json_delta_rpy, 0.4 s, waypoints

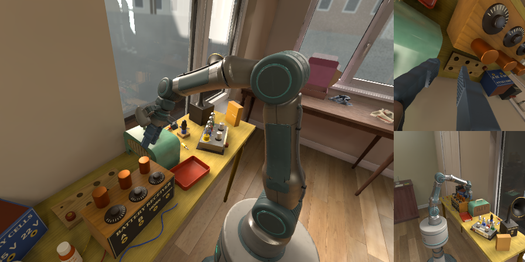R 552 -99 1175, 31 32 -89, 6 93 35, 39. Base. Camera 227 395 1645, 19 -81 -56, -95 -29 9

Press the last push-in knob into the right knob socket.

{"arm": {"position": {"x": 73.4, "y": 88.9, "z": -25.0}, "rotation": {"roll": -11.9, "pitch": -2.6, "yaw": 26.5}}, "base": {"forward": -0.1, "left": 0.0, "turn_left": 0.0}}
